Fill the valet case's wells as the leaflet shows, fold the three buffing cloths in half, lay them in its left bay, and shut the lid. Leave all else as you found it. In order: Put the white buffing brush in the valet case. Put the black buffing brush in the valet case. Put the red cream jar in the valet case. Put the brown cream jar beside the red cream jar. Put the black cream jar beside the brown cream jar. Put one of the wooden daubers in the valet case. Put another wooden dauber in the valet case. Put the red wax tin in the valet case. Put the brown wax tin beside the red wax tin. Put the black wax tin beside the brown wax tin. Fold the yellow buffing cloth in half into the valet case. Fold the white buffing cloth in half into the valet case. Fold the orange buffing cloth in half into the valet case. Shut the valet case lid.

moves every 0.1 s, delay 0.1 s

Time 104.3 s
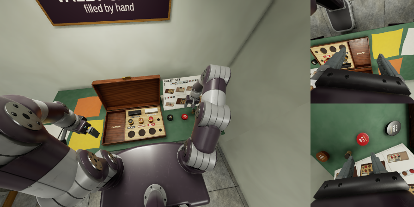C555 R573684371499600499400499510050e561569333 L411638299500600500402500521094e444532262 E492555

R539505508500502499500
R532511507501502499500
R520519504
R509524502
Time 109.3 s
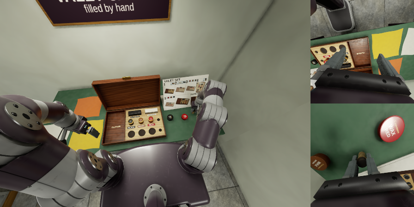C555 R590710375500600500401500512027e574595339 L411638299500600500402500521094e444532262 E492555

R499478499
R499472498
R497466498
R494463497
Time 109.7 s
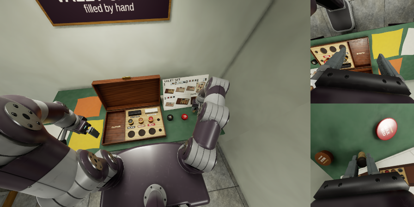C555 R589702375500600500401500512027e573587338 L411638299500600500402500521094e444532262 E492555

R486469495500499500500
R477478493500498500500
R467488490499497500500
R460494488499496500500
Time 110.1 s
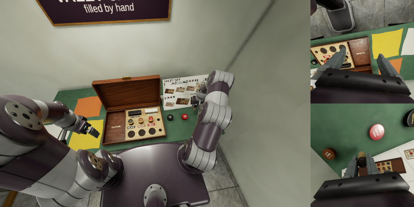C555 R584689374500600500401500511027e568576335 L411638299500600500402500521094e444532262 E492555

R457498488500496501500
R456500487500496501500
R456500487500496501500
R456499487500496500500
